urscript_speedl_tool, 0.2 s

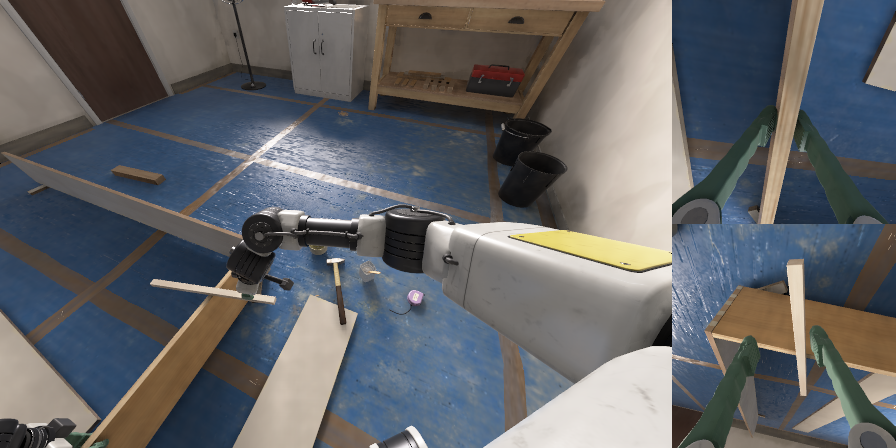R -256 624 321, -33 91 26, -12 24 -96, 62. L -590 766 -35, 0 100 0, -92 0 39, 17. Head -22 48. Camera 989, 0 74 67, 100 0 0

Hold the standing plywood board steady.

speedl(in_tool([0.062, -0.001, -0.058, 0.00, 0.00, 0.00]), a=5) # right
rq_move(128) # right
speedl(in_tool([0.000, 0.000, 0.000, 0.00, 0.00, 0.00]), a=5) # left
rq_move(255) # left
set_head([0.00, 0.00])
